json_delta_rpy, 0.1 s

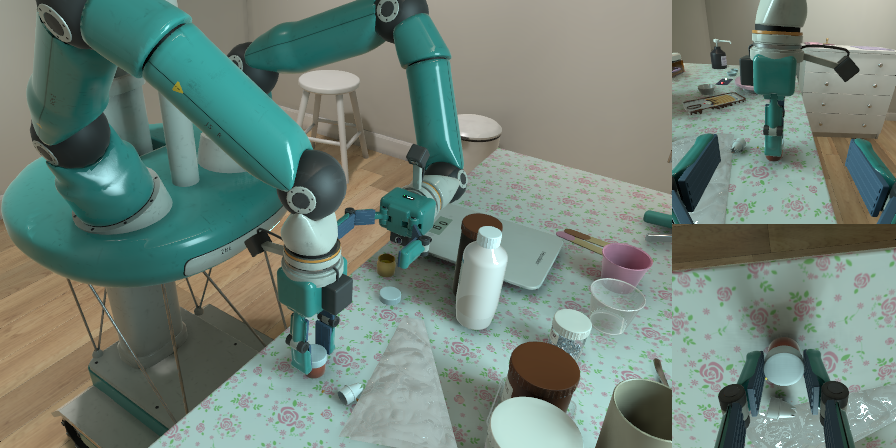R 527 -206 36, 1 0 -100, 6 100 0, 32. L 515 -74 115, 0 -100 0, -100 0 0, 96. Camera 841 -608 543, -49 69 -53, 81 58 2

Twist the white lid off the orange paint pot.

{"right": {"rotation": {"roll": 0.1, "pitch": 0.1, "yaw": 5.6}, "grip": 0.00}}
